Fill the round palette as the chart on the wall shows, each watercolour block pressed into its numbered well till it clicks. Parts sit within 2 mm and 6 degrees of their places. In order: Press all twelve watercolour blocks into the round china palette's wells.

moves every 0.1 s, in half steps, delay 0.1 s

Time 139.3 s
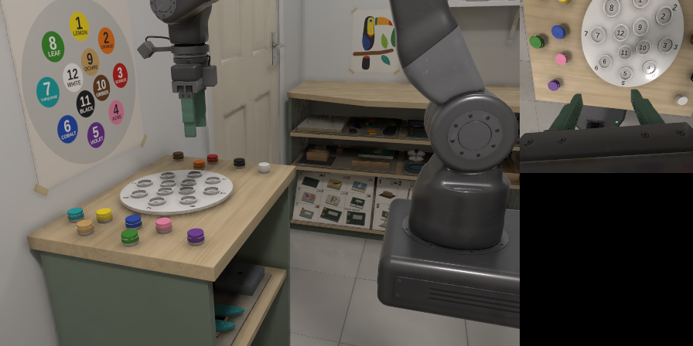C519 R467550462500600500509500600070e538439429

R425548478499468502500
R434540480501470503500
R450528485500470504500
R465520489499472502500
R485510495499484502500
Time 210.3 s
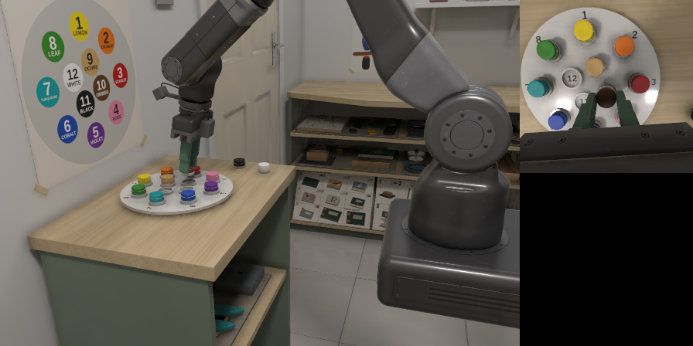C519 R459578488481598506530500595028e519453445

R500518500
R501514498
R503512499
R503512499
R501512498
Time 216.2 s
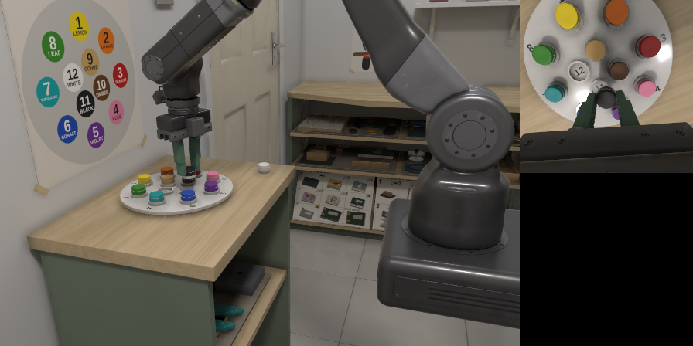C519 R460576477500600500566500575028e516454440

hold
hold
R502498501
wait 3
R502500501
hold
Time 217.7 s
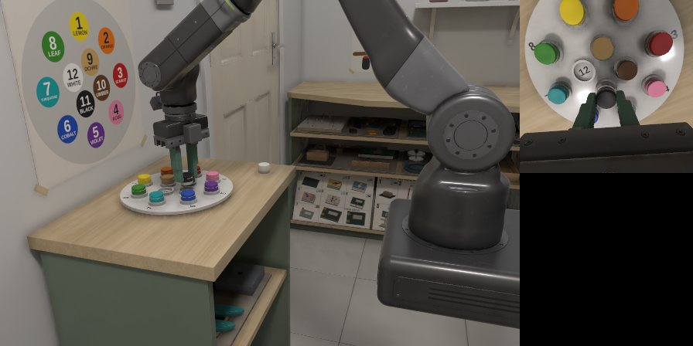C519 R460579476500600500566500575028e514455441

R503514499
R503514499
R500512500
R500510500
hold
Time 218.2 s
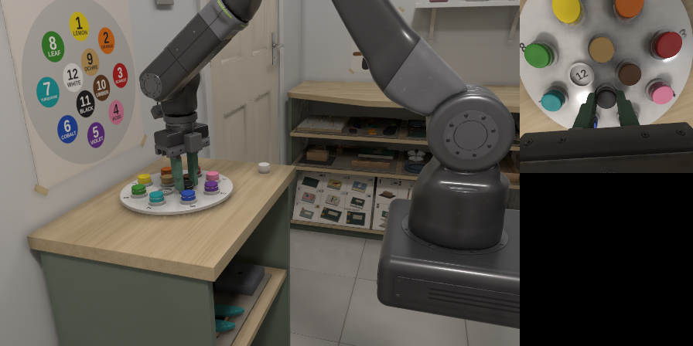C519 R459584476500600500566500575028e512457441

hold
R503504499500500500515
R503502499500500500509
hold
hold
hold
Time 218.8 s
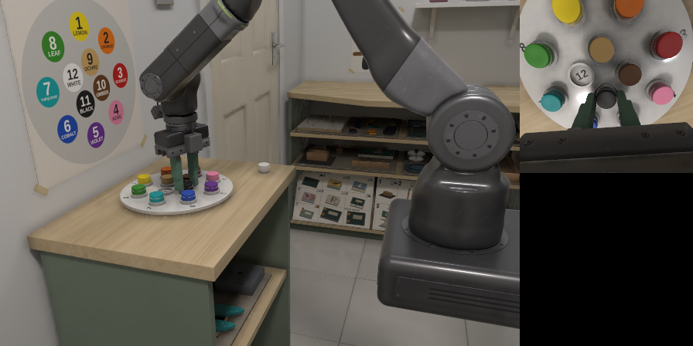C519 R460584476500600500566500575043e512458441

hold
R500496500
R500494500
R502482501
R505468502
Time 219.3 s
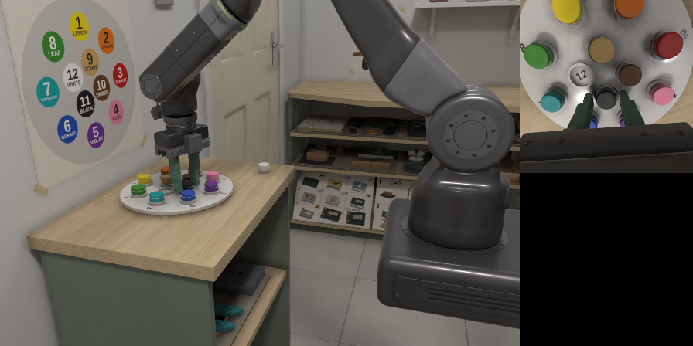C519 R459583477500600500566500575037e513457441

R520458515
R539458530500500500509
R561474551
R576490566
R584498572
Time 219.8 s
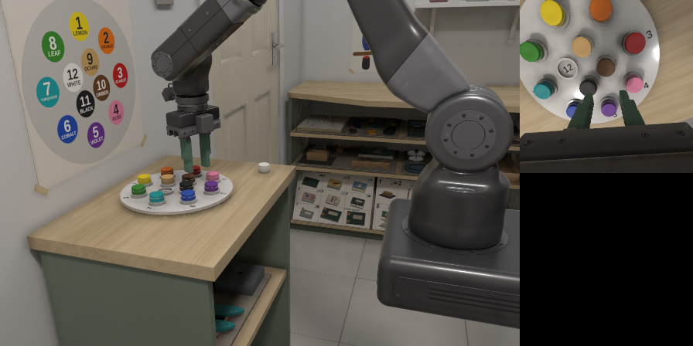C519 R467575483500600500566500575037e521451443

R586498573
R585500570
R583502569
R573504563
R564508552
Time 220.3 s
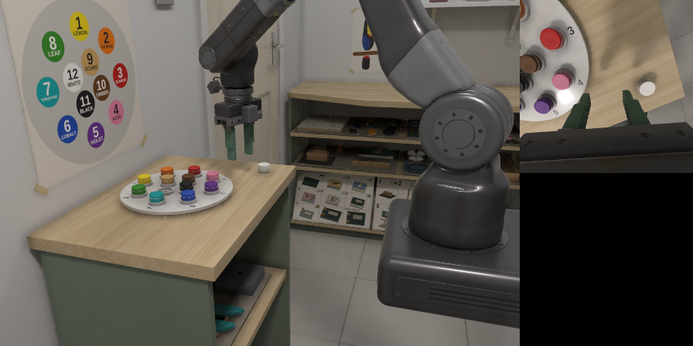C519 R493575505500600499566501575046e532449456

R549510539
R534508528
R518504514
R507500503
hold
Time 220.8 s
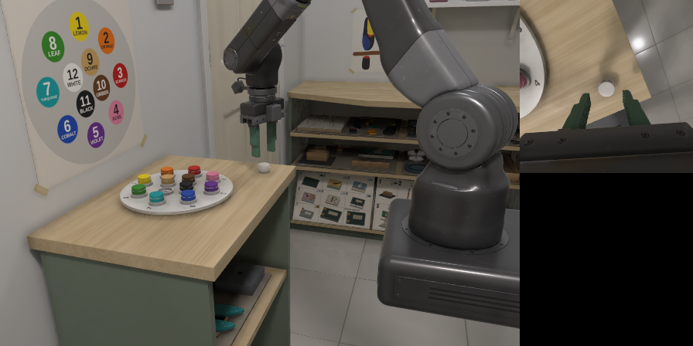C519 R502577513500600500566500575046e535450461

hold
hold
hold
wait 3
R500522496
R501542494500500500493
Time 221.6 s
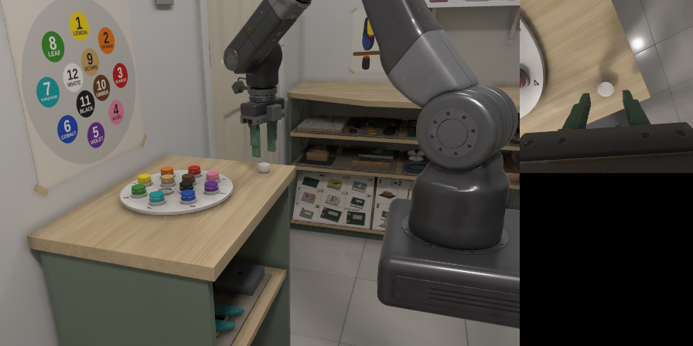C519 R502578513500600500566500575046e535450461

R500542496
R502528496
R503514497
hold
hold
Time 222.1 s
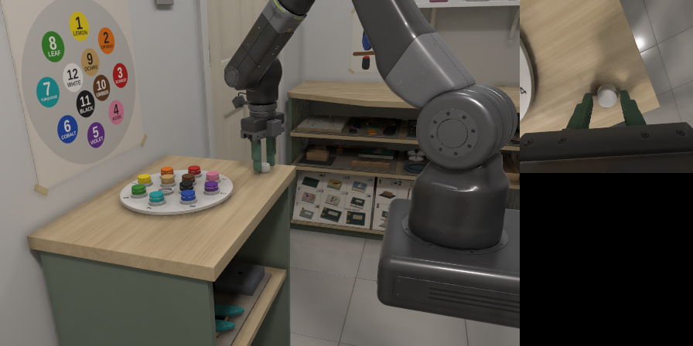C519 R502586513500600500566500575039e530454464

R501498498502500501461
hold
hold
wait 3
R501478498
R499458497
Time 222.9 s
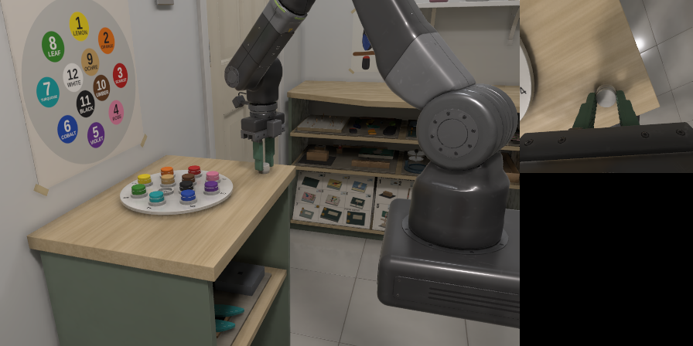C519 R502586513500600500566500575028e531454464

R488446488
R471446476
R445460461
R422482444
R412496436
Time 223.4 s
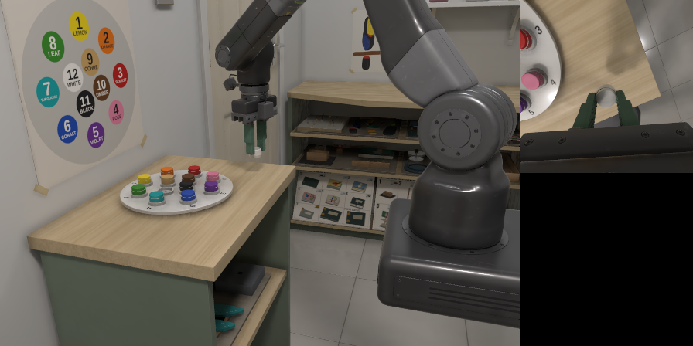C519 R493574506500600501566499575028e531449454

R411498435
R410498437
R412498437
R412498437
R414500438
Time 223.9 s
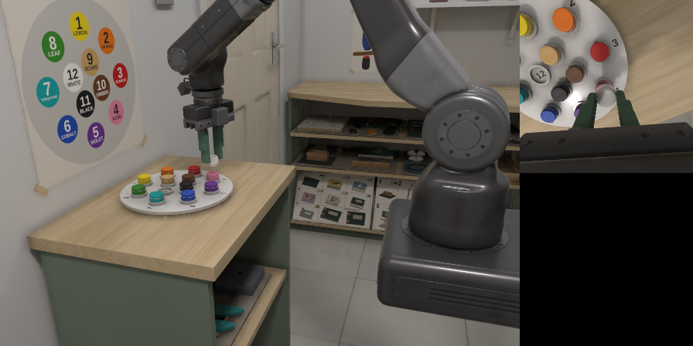C519 R468574489501600501566499575028e519453445

R424506445
R436510452
R451510463
R466510474
R484506486
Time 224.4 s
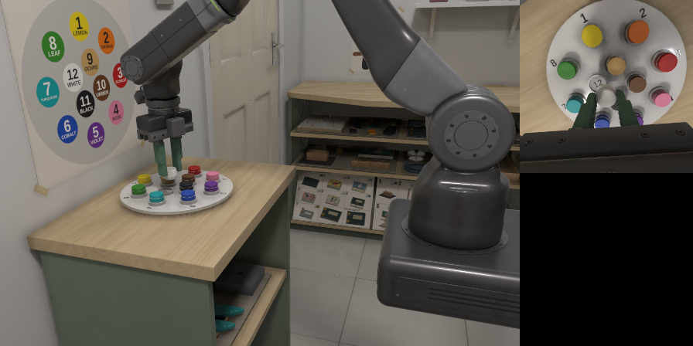C519 R450576477500600501566499575028e511458440

hold
R502498501
hold
hold
hold
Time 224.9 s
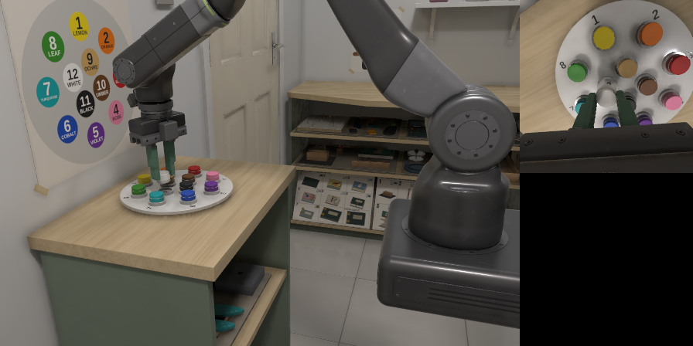C519 R448577475500600501566500575028e510459439

hold
R504500502
hold
R502498501
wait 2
R502510501
R502520501
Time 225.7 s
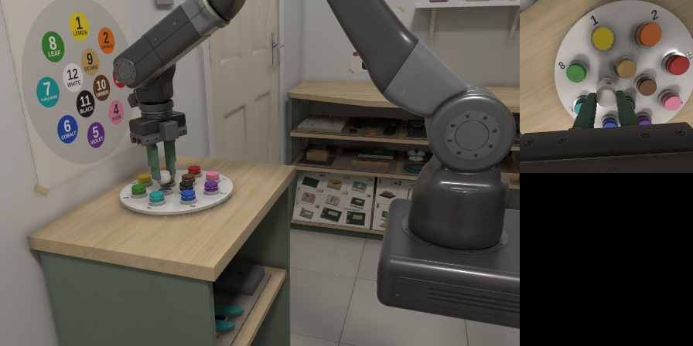C519 R448577476500600501566500575028e510459440

R502522501
R502516501499500502500
R503514499
R503512499
R501512498
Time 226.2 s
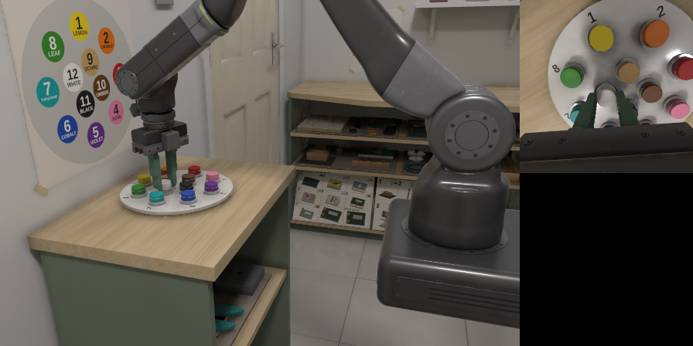C519 R448583476500600500566500575028e507462441

R501510498
R500508500
hold
hold
R500504500500500500515
R500502500500500500509
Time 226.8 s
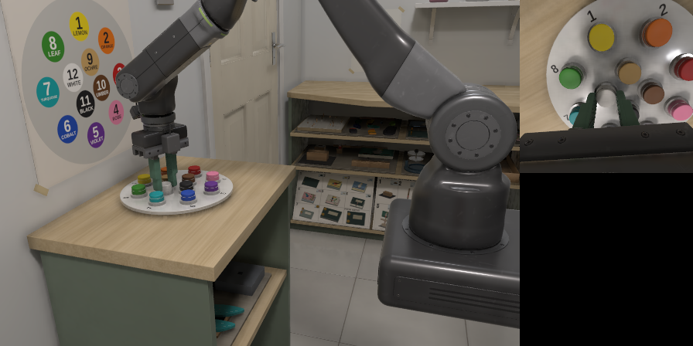C519 R448583476500600500566500575028e507462441

hold
hold
R503496499
hold
hold
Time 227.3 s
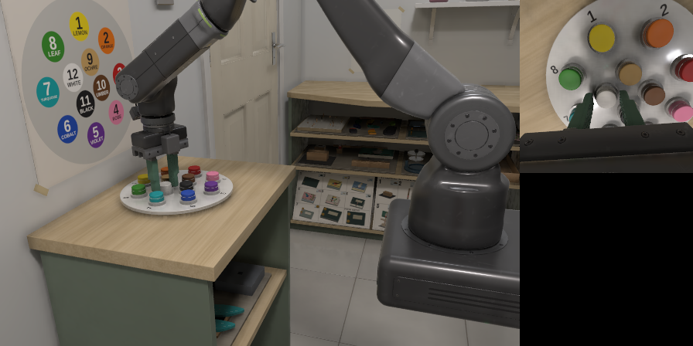C519 R448584476500600500566500575037e507462441

R502496501
R502482501
R503466499
R504446495
R506432487500500500533
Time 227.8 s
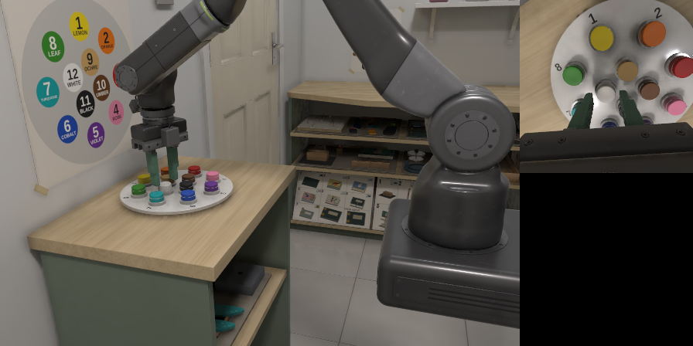C519 R448577476500600500566500575037e510459440

R516424468
R528426445
R537438426
R541454417
R539464421
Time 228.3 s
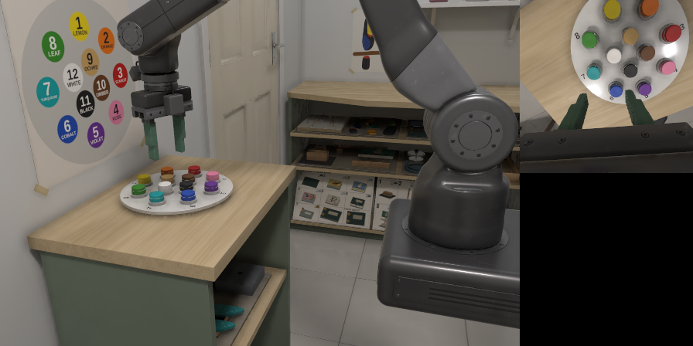C519 R456559460499600500566500575071e525446429

R534470432
R527478448
R520484463
R511490481
hold
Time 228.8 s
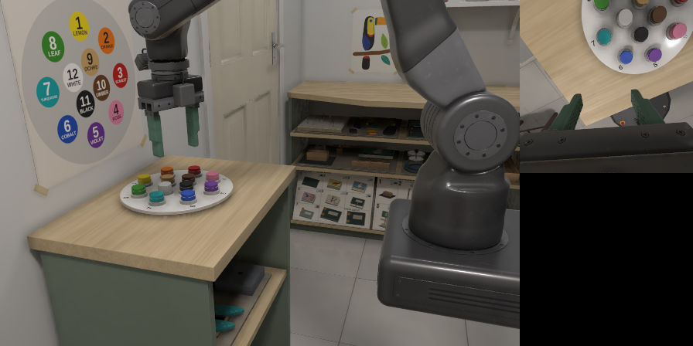C519 R462554447500600500566500575070e533441423

hold
hold
hold
R503498499
hold
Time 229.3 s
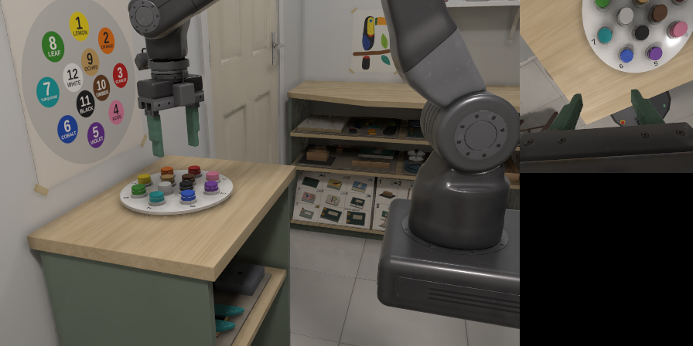C519 R462554447500600500566500575070e533441423

hold
hold
hold
hold
